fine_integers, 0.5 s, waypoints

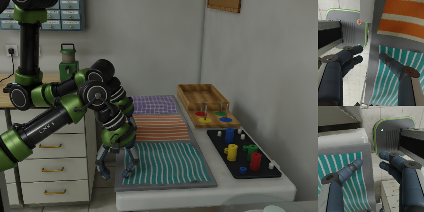R 334 -124 43, -9 0 -100, -100 0 9, 32, tips 0 -25 145, 12 24 147, -12 24 146. L 339 99 43, -9 1 -100, 100 0 -9, 31, tips 0 24 146, 12 -24 147, -12 -24 147. Base. Camera 356 -886 513, 12 93 -34, 99 -12 2
33391,-12429,4298,21751,-21777,-973,3229,0,-2530,14518,1151,2423,14652,-1152,2396,14630,33864,9870,4325,-21723,-21763,861,3114,0,2449,14580,1151,-2391,14672,-1151,-2359,14667,0,0,0

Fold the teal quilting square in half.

37649,-11895,5564,21841,-21883,-762,4556,0,-3151,14522,1152,3028,14657,-1152,3169,14636,37998,8905,5640,-21831,-21867,670,4261,0,3155,14585,1151,-3033,14678,-1152,-3048,14673,6,-2,0
